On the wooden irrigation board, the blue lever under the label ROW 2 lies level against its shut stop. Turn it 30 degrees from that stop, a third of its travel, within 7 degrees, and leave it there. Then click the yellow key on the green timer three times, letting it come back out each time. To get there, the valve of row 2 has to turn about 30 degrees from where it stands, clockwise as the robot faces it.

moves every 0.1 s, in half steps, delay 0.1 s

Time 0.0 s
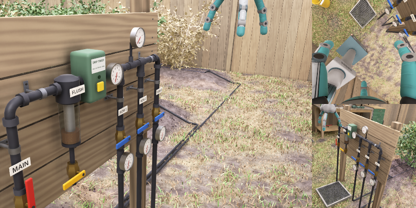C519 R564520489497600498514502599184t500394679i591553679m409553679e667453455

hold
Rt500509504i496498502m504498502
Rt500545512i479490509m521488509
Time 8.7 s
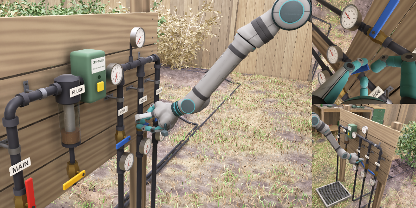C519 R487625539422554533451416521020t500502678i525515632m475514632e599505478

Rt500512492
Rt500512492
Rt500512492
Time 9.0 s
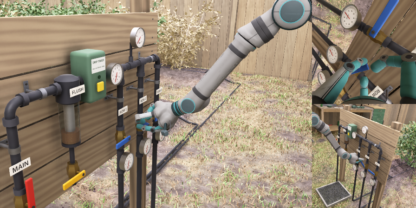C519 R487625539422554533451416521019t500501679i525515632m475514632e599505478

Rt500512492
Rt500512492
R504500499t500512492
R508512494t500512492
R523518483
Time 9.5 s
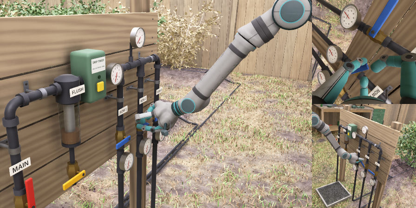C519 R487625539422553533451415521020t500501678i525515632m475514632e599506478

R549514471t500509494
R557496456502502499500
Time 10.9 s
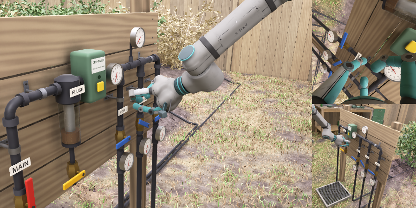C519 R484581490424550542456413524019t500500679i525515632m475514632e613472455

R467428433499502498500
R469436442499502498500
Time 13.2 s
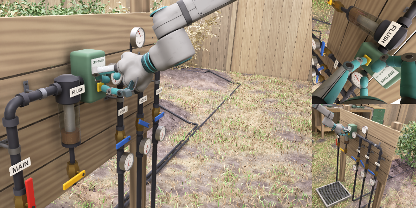C519 R464566476425551543456414525019t500500679i525515632m475514632e605474453

R488500508
R478502511
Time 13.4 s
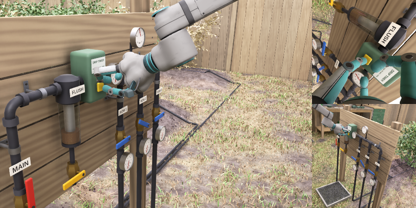C519 R463566477425551543456414525019t500500679i525515632m475514632e605475453

R482500507
R496498501
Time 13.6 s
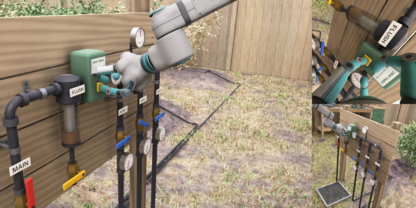C519 R461567477426551543456414525019t500501678i525515632m475514632e603476454

R509496495t500499501
R518498490
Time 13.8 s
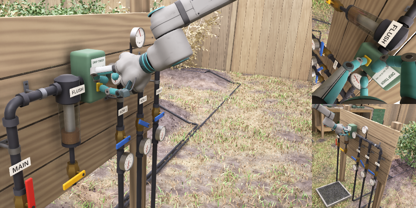C519 R462567477425551543456414525019t500500679i525515632m475514632e604475453

R516500491
R504500499
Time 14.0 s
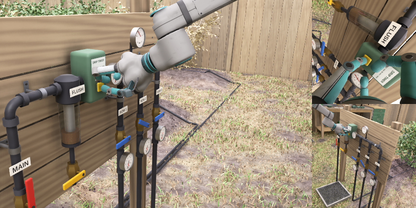C519 R464567476425551543456414525019t500500679i525515632m475514632e605474453

R487500509
R478500511
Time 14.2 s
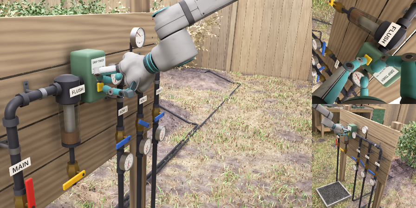C519 R463566476425551543456414525019t500500679i525515632m475514632e604475453

R482500507
R496498501
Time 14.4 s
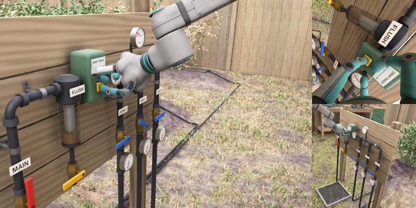C519 R461567477426551543455414525019t500500679i525515632m475514632e603476454

R509496495
R527498488
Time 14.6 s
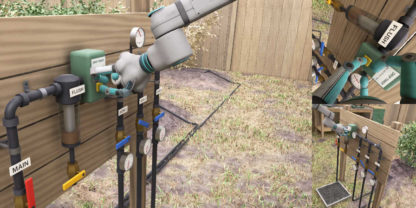C519 R462567477425551543456414525019t500499679i525515632m475514632e604475453

R543496479t500501499
R558490472
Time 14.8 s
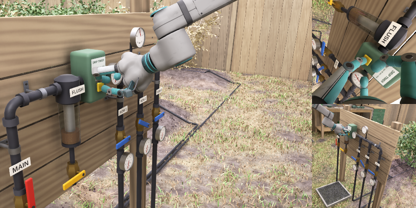C519 R465566475425551543456414525019t500499679i525515632m475514632e607473452

R568482469
R570476465
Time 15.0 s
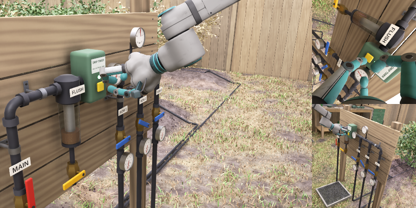C519 R474564471425551543456414525019t500500678i525515632m475514632e613468451

R569474467
R559476471
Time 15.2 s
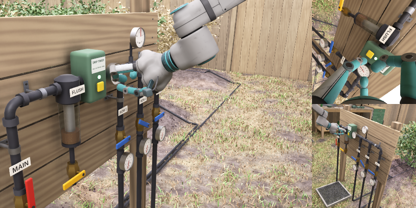C519 R480562468425551543456414525019t500500678i525515632m475514632e620465450

R541482481
R522490489
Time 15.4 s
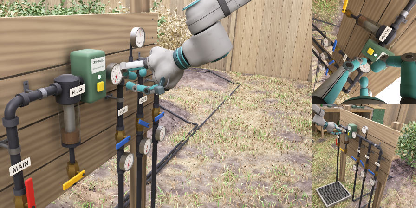C519 R487559465425551543456414525019t500500678i525515632m475514632e624462450

R507494496
hold
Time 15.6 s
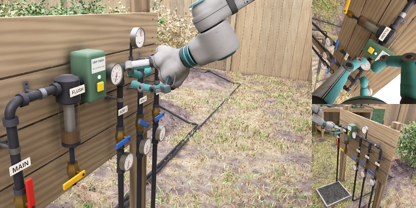C519 R488559464425551543456414525019t500500678i525515632m475514632e625462450

hold
Rt500499501
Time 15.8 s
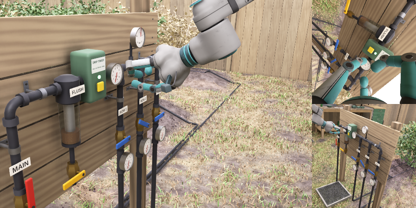C519 R488559464425551543456414525019t500500678i525515632m475514632e625462450

R500500500t500487505i503501511m497502511
Rt500457511i519511535m481511535
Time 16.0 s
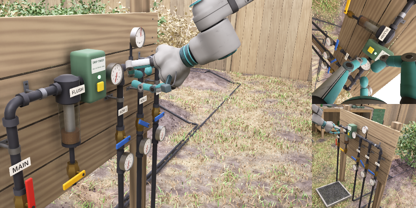C519 R488559464425551543456414525019t500499679i525515633m475514633e625462450

Rt500423507i546527545m453527545
Rt500420497i555532532m445532532
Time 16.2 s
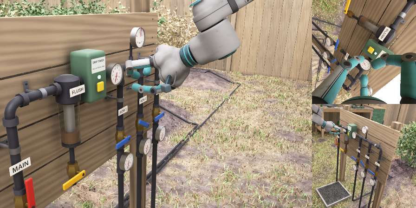C519 R488559464425551543456414525081t500454690i546526669m455527669e625462450

Ri545526510m455526510
Rt500470491i524513499m476513499
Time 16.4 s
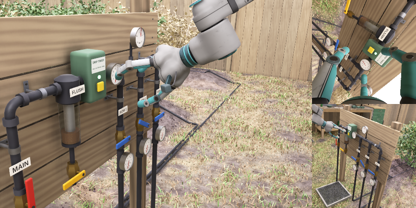C519 R488559464425551543456414525169t500408684i583548681m418548681e625462450

Ri509505498
Rt500493497
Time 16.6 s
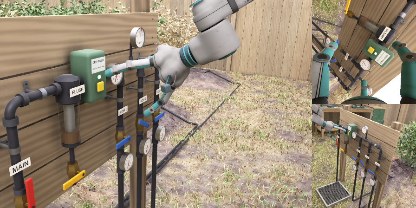C519 R488559464425551543456414525184t500398681i591552679m410552679e625462450

Rt500497499
Rt500500499
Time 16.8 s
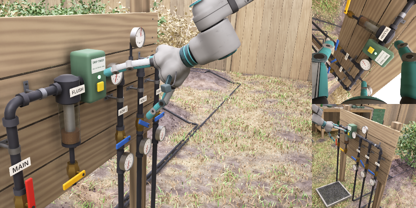C519 R488559464425551543456414525184t500394679i592553679m408553679e625462450

hold
hold
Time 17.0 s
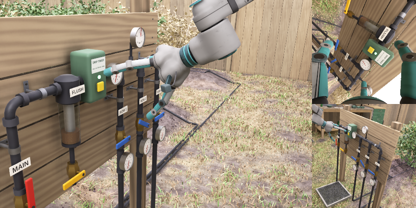C519 R488559464425551543456414525184t500395679i592553679m408553679e625462450

hold
hold
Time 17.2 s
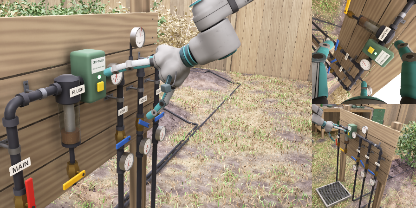C519 R488559464425551543456414525184t500395679i592553679m408553679e625462450

hold
hold
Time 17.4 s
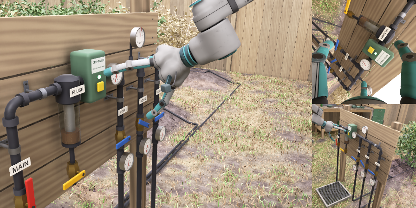C519 R488559464425551543456414525184t500395679i592553679m408553679e625462450

hold
hold
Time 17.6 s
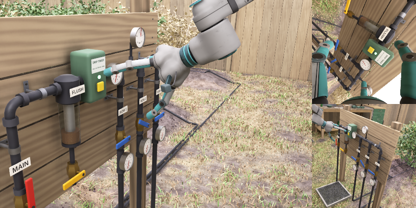C519 R488559464425551543456414525184t500395679i592553679m408553679e625462450

hold
hold
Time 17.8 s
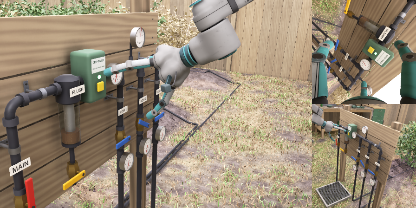C519 R488559464425551543456414525184t500395679i592553679m408553679e625462450

done
